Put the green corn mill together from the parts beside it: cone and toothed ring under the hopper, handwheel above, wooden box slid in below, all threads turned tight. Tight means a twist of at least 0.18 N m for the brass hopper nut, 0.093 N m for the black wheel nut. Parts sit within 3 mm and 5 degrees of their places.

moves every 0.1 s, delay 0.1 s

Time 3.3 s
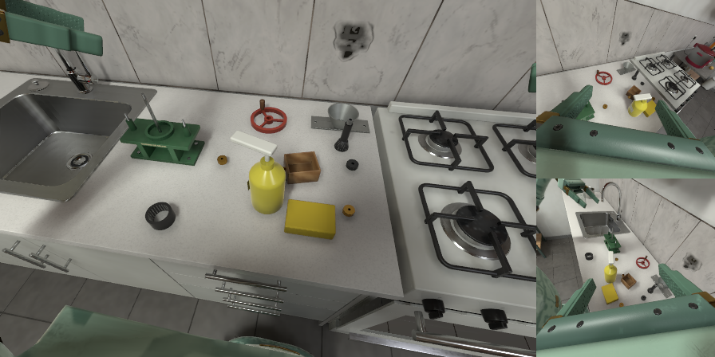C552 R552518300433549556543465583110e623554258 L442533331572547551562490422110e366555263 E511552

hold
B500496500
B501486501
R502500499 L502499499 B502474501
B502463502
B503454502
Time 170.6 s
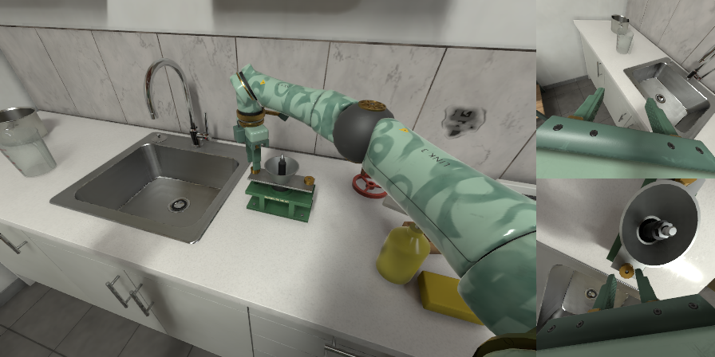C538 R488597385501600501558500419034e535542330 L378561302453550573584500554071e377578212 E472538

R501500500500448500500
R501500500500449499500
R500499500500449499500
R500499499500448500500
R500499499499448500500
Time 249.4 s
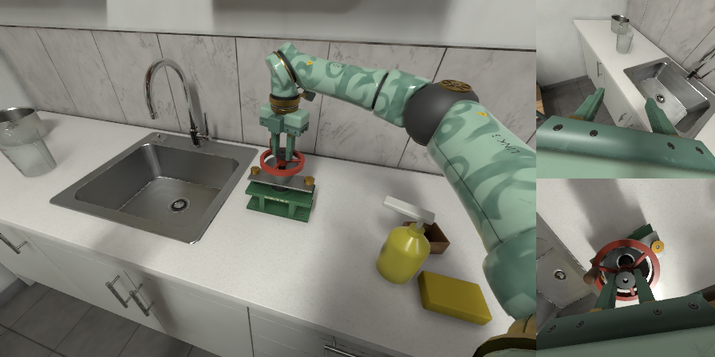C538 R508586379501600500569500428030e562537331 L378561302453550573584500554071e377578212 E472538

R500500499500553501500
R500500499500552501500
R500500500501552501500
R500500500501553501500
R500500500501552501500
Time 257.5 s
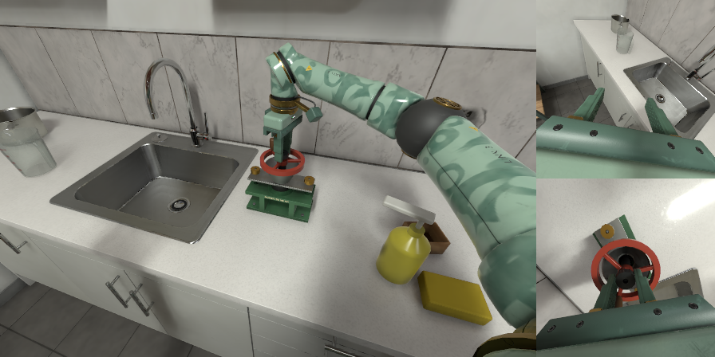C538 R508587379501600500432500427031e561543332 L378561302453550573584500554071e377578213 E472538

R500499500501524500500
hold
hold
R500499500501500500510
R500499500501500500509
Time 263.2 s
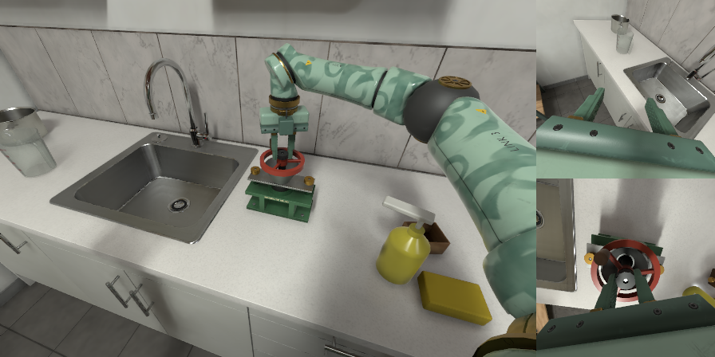C538 R508587379501600500600499490029e562536331 L378561302453550573584500554071e377579212 E472538

R500500499501553501500
R500500499501552501500
R500500499501552501500
R500500499501552501500
R500500499502553501500
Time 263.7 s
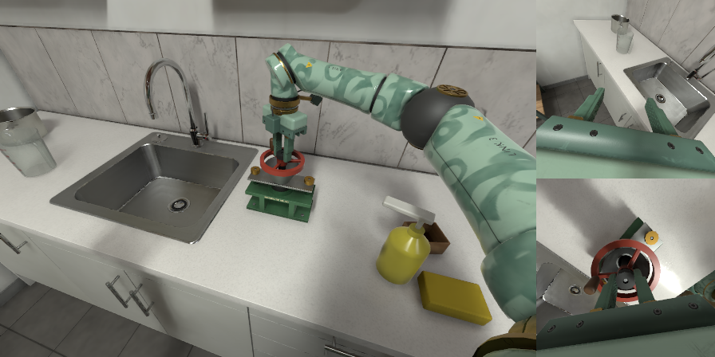C538 R508587379501600499553499415029e562538331 L378561302453550573584500554071e377578212 E472538

R500500500502553500500
R500500500501553500500
R500500500501552500500
R500500500501545500500
R500500500501536500500
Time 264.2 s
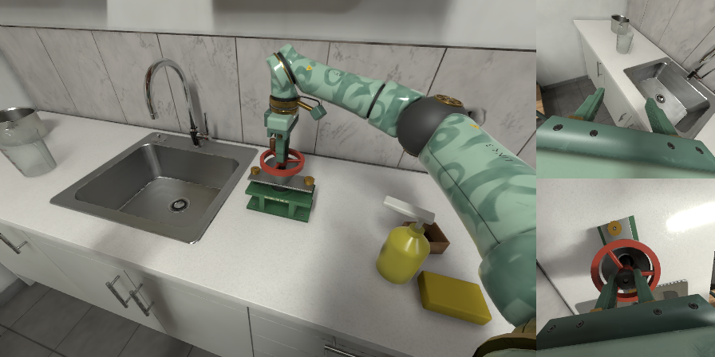C538 R508587379500600499450500413029e561542332 L378561302453550573584500554071e377579213 E472538

R500499500501526500500
R500499500501517500500
R500499500501509500500
hold
hold
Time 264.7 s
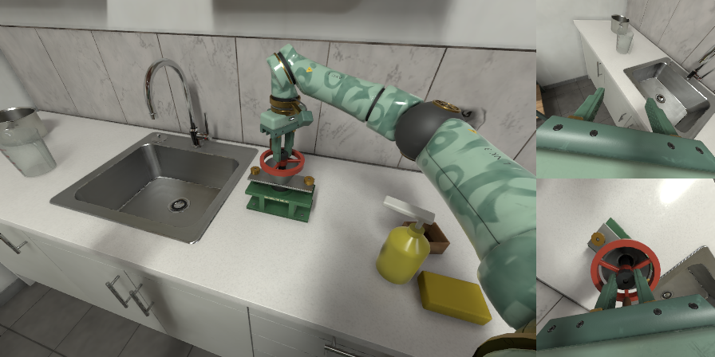C538 R508587379500600500424500435029e561544332 L378561302453550573584500554071e377579213 E472538

R500499500501502499510
hold
hold
hold
R500500499500492500500
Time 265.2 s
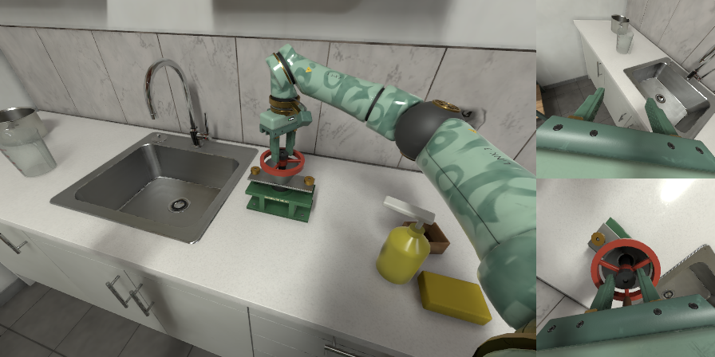C538 R508587379501600500423501436039e561543332 L378561302453550573584500554071e377579213 E472538

R500499499500471500500
R500497500500454500500
R500497500500449500500
R500497499500448500500
R501498499500448499500
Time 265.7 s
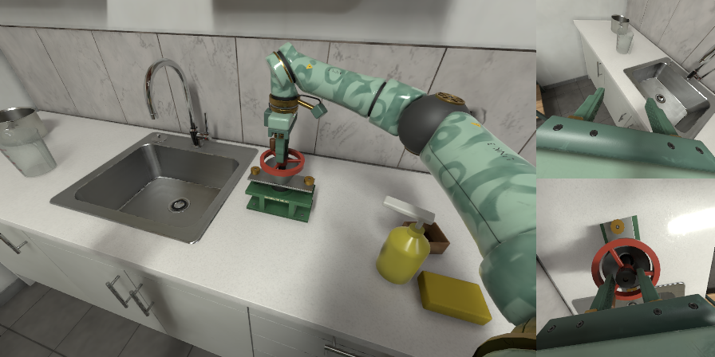C538 R508586379500600501481501402039e562541331 L378561302453550573584500554071e377579213 E472538

R501497499500447499500
R500497500500446500500
R500497500500447500500
R500498499500448499500
R500498499500448499500
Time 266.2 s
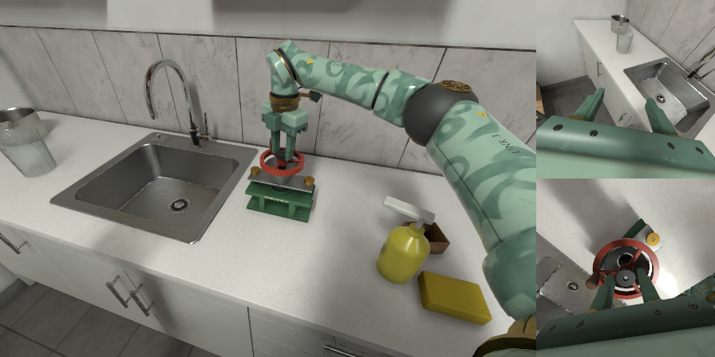C538 R508585379501600500580500440039e562536331 L378561302453550573584500554071e377579213 E472538

R500497500500447500500
R500497500500447500500
R500498499500447500500
R500497499500447499500
R501497500500448499500
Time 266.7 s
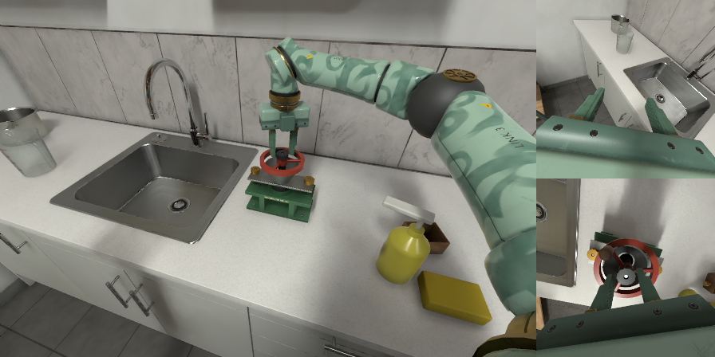C538 R508584379501600501593499537039e561532331 L378561302453550573584500554071e377579213 E472538

R500497500500448500500
R500498499500447500500
R500498499500447500500
R500497499500447500500
R501495500500456499500
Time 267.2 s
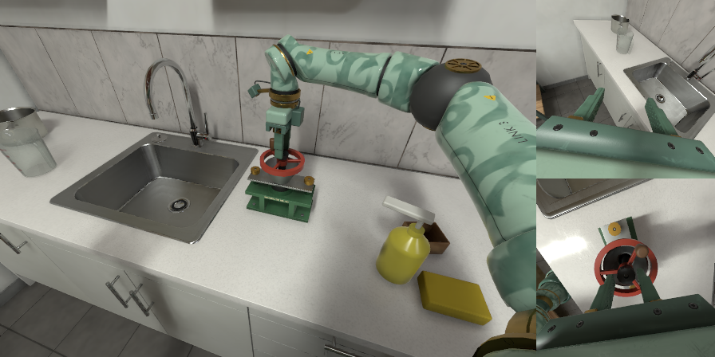C538 R508583379500600501518499598039e562529330 L378561302453550573584500554071e377579213 E472538

R501490500500477499500
R500486500500494500500
R500484499
R500486499
R500493499500500500500
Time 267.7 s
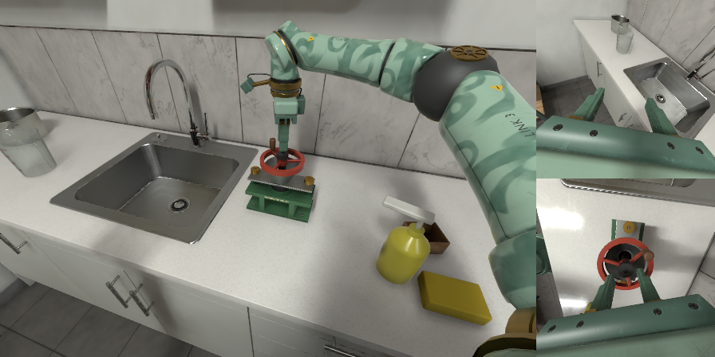C538 R508577379500600501497499600039e561525330 L378561302453550573584500554071e377579213 E472538

hold
hold
R501499500
B496497500
B487490500
B477482500
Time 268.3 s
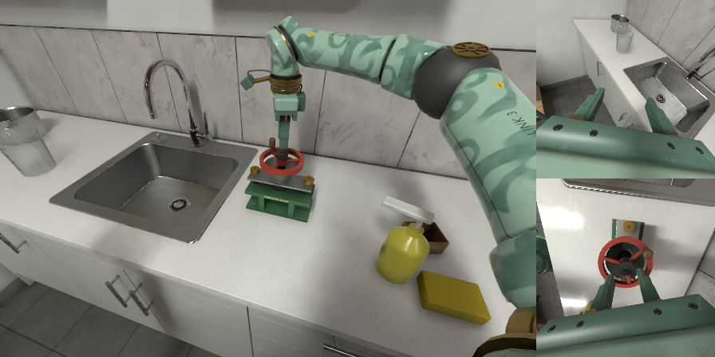C538 R508576379501600500497500600039e562524329 L378562302454551573584500554071e378578212 E472538

B470476500
B468474500
B470476500
B475481500
B484488500
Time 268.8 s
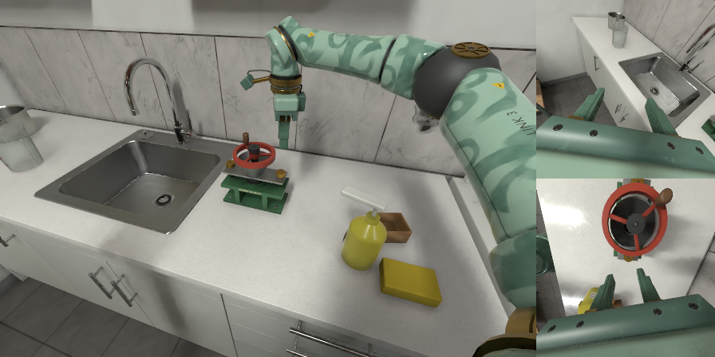C538 R508576379500600501497499600039e560525329 L378561302453550573584501554071e376579213 E472538

hold
hold
R497501501
hold
hold
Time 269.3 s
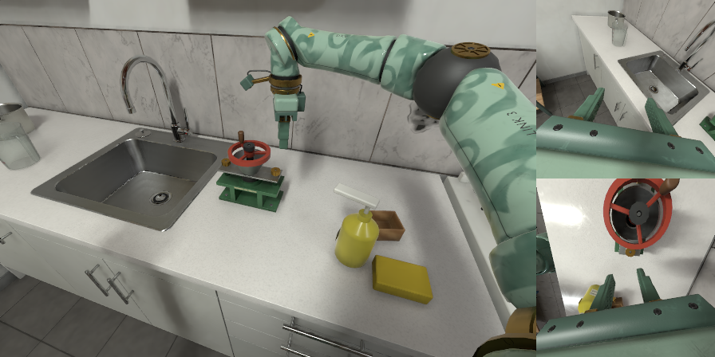C538 R508576379501600501497499600039e561525329 L378561302453550573584500554071e377578212 E472538

hold
hold
R507501498500500498483
R518503494500500495500
R531505491500501492500
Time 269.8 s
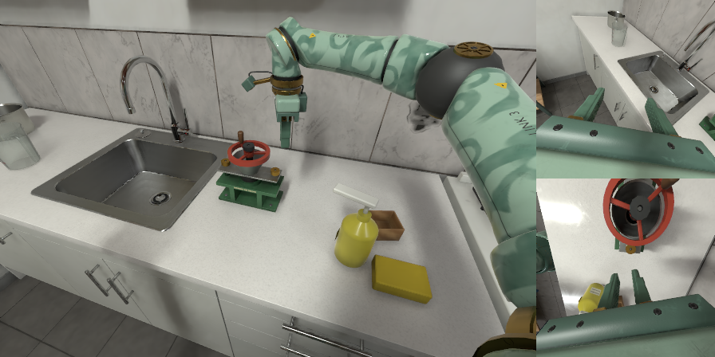C538 R511577378504600501497499600022e563524329 L378561302453550573584500554071e377579213 E472538

R542507488500501489500
R549506486500501486500
R551503485500502485500
R552501485499502484500
R551503485499501484500
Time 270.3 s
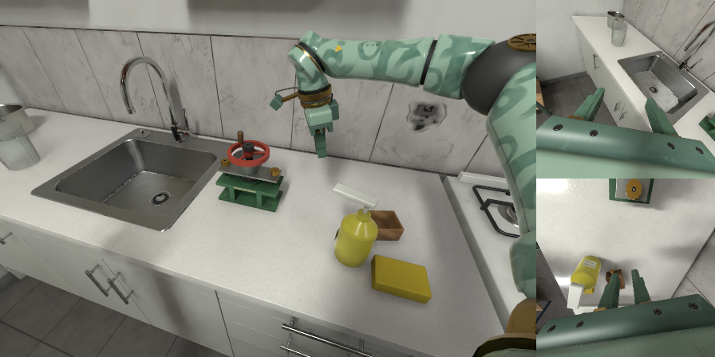C538 R534579372526597501500499600022e575522326 L378561302453550573584500554071e377579213 E472538

R545511486499501486500
R539522488500502488500
R532533491500501490500
R527541492499501492500
R524542493500501493500
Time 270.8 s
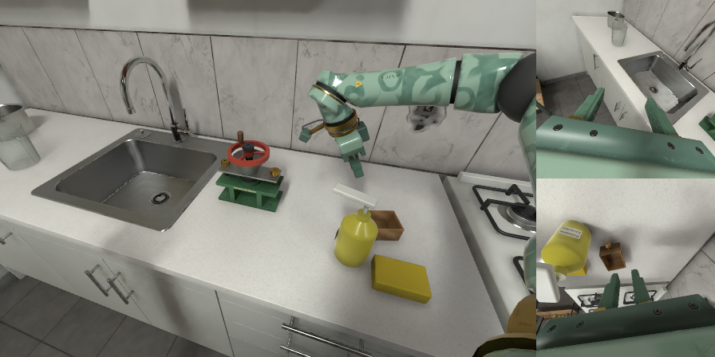C538 R557594365548588499502500600022e586526322 L378561302453550573584500554071e377579213 E472538

R522540493500500494500
R517530495500500496500
R511518497500500497500
R505508498
hold
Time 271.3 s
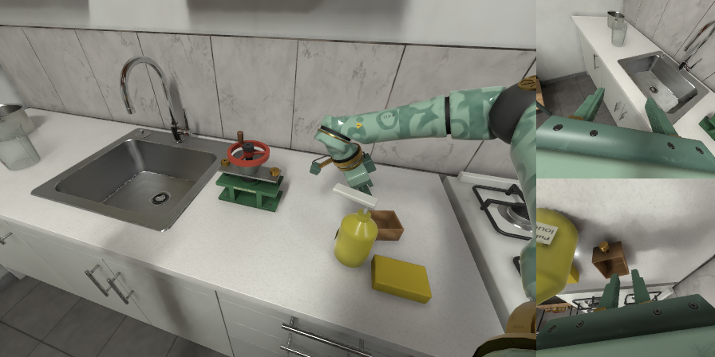C538 R565608363555584498502500600022e588532323 L378561302453550573584500554071e377578213 E472538

hold
hold
R502504499
R505509499
R509516499
R511521499
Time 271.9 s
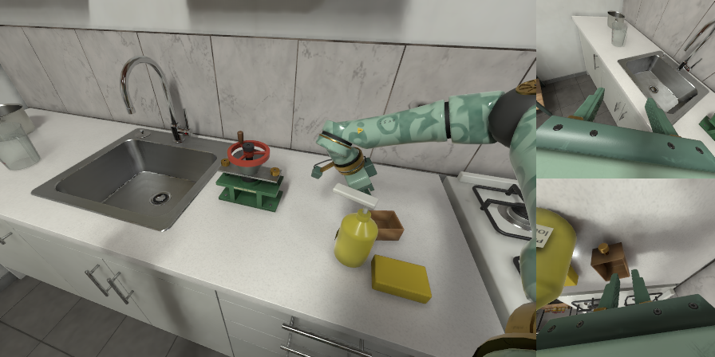C538 R568612363555584498502500600022e589534323 L378561302453550573584500554071e377579213 E472538

R510522499
R508521500
R506516500
R504509499
R502504499
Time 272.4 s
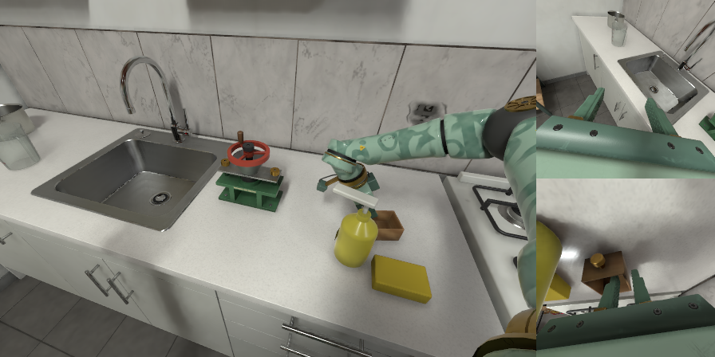C538 R572622362555584498502500600022e589539323 L378561302453550573584500554071e377579212 E472538

hold
hold
R500499500500500500478
hold
hold
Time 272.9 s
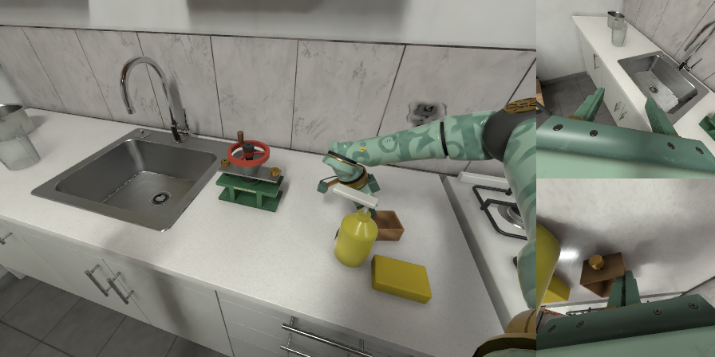C538 R572622362555584498502500600003e589540323 L378561302453550573584500554071e377579213 E472538

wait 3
R500492499
R500485499
R500482500
R500483500
R500489500
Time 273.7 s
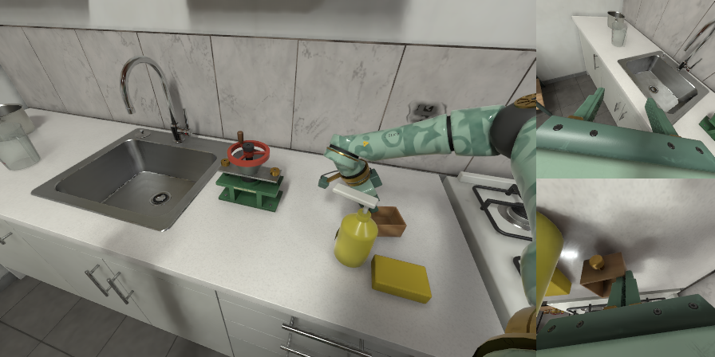C538 R572616363554584499502500600003e591536321 L378561302453550573584500554071e377579213 E472538

hold
hold
R500500499
hold
hold
R495494503500498500500
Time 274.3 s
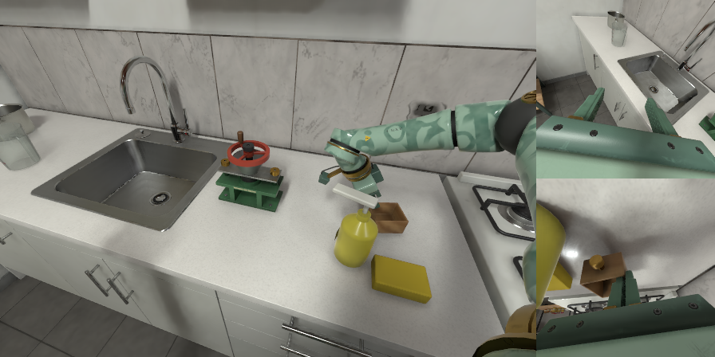C538 R572615362555584499502500600003e591536321 L378561302453550573584500554071e377579213 E472538

R490488508500496500500
R482480514501494499500
R475474518501492499500
R470471519500491499500
R468473516500490499500
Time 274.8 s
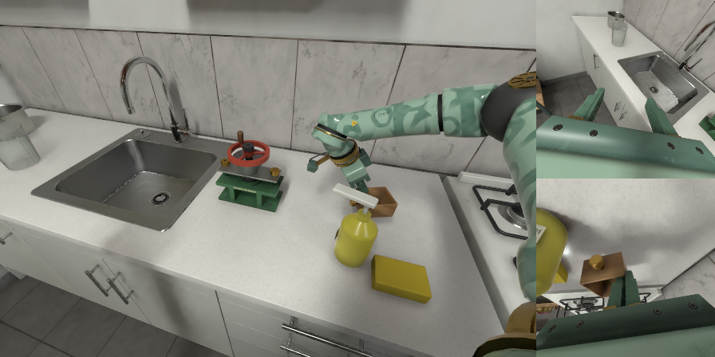C538 R561604370555583506490500599003e582530325 L378561302453550573584500554071e377579213 E472538

R464477508501487499500
R461481499501484499500
R459484493501482499500
R458487489501482499500
R457488488501482499500
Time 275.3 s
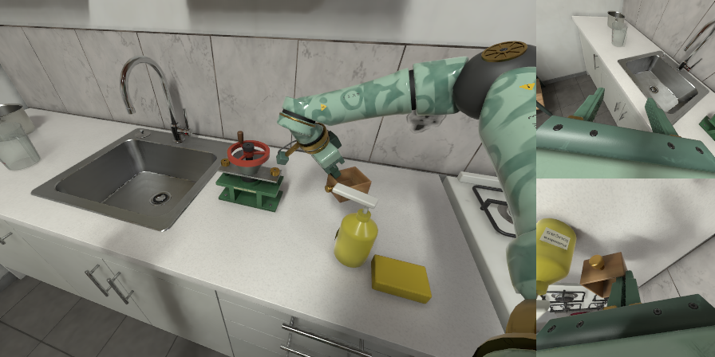C538 R539594370552582524460499592003e571523327 L378561302453550573584500554071e377579213 E472538

R456489488501482499500
R457494487500482499500
R459500484500482499500
R460507481501483499500
R461513479501483499500e475508504
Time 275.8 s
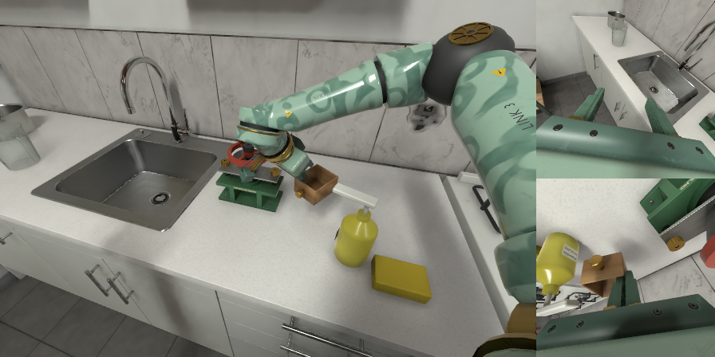C538 R515592362543580542432499573003e557519328 L378561302453550573584501554071e377579213 E472538

R462516478500483499500
R462517479500484500500
R462517480501484500500
R464516483501485499500
R470515492500489499500
